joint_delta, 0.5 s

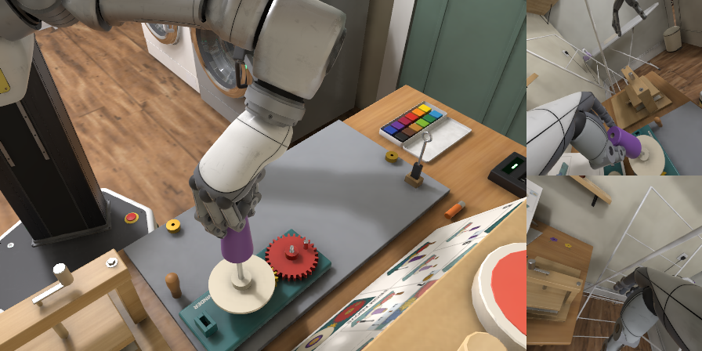R joints 100 43 -64 103 -108 94 -100, 562 7 291, 0 0 -100, 100 0 0, 104, tips 9 -10 133, 25 112 135, 7 113 135, -11 113 131. L joints 45 76 -16 94 106 -86 -33, 615 450 229, 0 2 -100, -50 87 2, 17, tips 15 -26 134, 16 -71 135, 7 -49 68, -12 -47 60. Torso joints 593. Camera 961 406 651, -68 17 -71, 27 96 -3

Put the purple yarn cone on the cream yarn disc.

L440483496516473548476485t500479494i504521493m500501501r500501500
